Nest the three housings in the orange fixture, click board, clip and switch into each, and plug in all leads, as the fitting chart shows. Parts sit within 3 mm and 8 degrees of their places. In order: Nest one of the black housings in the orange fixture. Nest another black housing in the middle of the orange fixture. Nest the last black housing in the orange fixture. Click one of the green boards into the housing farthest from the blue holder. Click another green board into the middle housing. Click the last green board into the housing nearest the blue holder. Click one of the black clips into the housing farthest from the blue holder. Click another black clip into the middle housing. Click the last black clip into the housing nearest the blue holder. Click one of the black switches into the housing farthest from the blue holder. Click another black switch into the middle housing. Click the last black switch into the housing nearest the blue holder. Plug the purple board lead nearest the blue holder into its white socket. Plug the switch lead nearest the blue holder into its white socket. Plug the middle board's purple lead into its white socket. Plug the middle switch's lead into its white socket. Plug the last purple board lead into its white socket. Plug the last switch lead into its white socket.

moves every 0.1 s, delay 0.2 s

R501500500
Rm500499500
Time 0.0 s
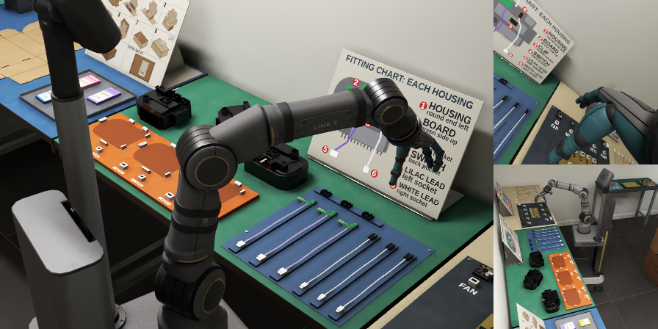C533 R575693538500600500585500553081t513490603i518589604m503590605e481660501

Ri498500500m500484499
Ri496500500m500463488
Ri496500500m501453468
Ri497500500m502465463
Rm501485473
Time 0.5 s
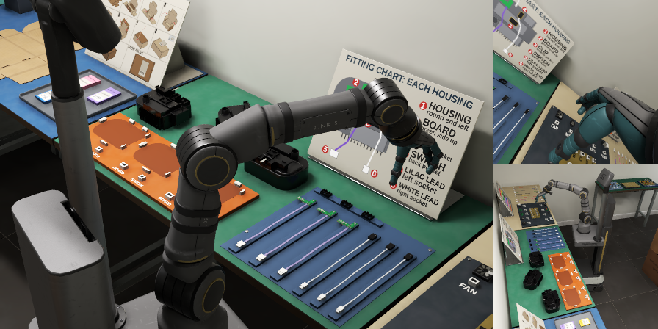C533 R575693538500600500585500553073t513490603i515589604m503561599e481660501

hold
Rm500499494
hold
B500502501
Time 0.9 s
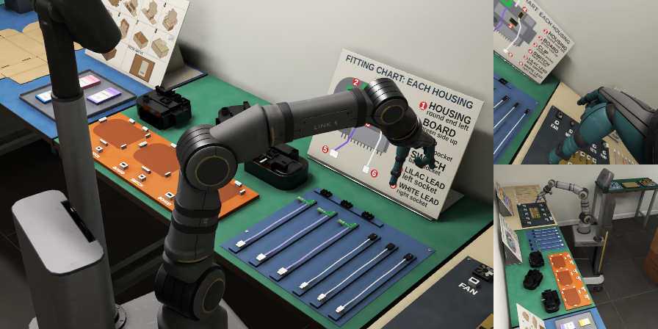C533 R575693538500600500585500553061t513490603i513589604m505537566e481660501

B499509502
B498519505
B497528507
B496537510
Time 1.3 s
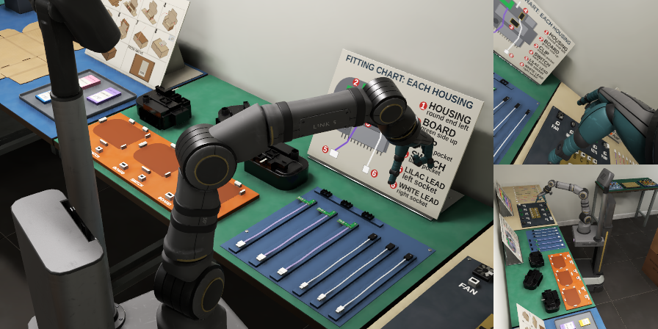C533 R574693540500600500585500553060t513489603i513589604m505536563e480660502

B494545512
B493553514
B493559516
B492565517
